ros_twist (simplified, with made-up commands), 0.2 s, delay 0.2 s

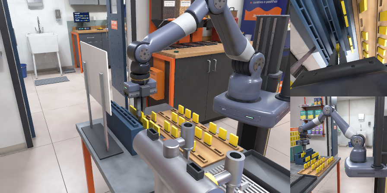R 595 -152 929, 0 0 -100, -96 26 0, 7. Base. Camera 1112 414 1281, -65 -68 -35, -72 69 -1

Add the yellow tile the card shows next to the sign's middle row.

twist: {linear: {x: -0.001, y: 0.000, z: -0.025}, angular: {x: 0.00, y: 0.00, z: 0.00}}
gripper: {position: 0.000}
cmd_vel: {linear: {x: 0.000, y: 0.000}, angular: {z: 0.00}}
